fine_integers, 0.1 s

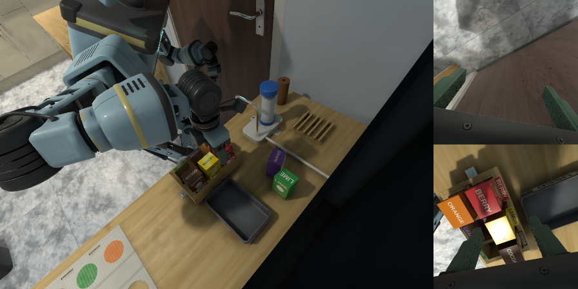R 345 -437 932, -1 -2 -100, 53 -85 1, 67. L 319 252 632, 0 0 -100, 0 100 0, 110. Base. Camera 412 -752 1399, -11 58 -81, 99 -3 -15
34481,-43679,93217,30061,8696,-254,6693,31858,25243,63152,18,-31406,-15,11000,0,0,0

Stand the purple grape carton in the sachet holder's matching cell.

37203,-43912,93316,30655,6173,-569,6693,31864,25222,63129,17,-31401,-11,11000,-5,-6,-1
